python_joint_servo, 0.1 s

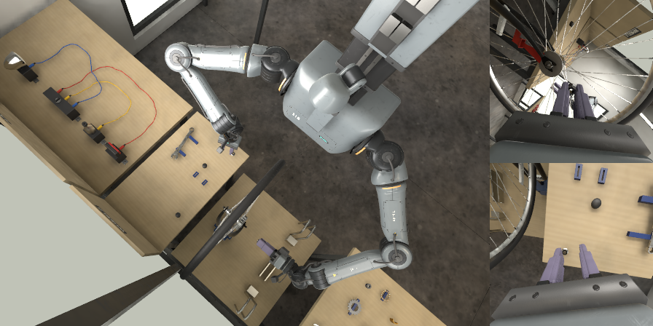R joints 80 60 -124 137 -54 -41 -44, 261 -237 110, 16 6 -99, 34 -94 0, 32. L joints 60 54 -96 83 -11 53 -20, 491 157 190, 1 -98 -22, 41 -20 89, 14. Torso joints 567. Base. Camera 649 12 1458, -28 -10 -95, -66 75 11
right.servo_j([1.391, 1.043, -2.158, 2.399, -0.939, -0.720, -0.771])
right.gripper.move(0.032)
left.servo_j([1.053, 0.946, -1.682, 1.447, -0.195, 0.932, -0.348])
left.gripper.move(0.014)
torso.move(0.567)
base.move(0.000, 0.000, 0.000)

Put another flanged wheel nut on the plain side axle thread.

right.servo_j([1.364, 0.913, -2.154, 2.367, -1.046, -0.662, -0.602])
left.servo_j([0.862, 0.834, -1.579, 1.261, -0.122, 1.097, -0.208])
left.gripper.move(0.000)
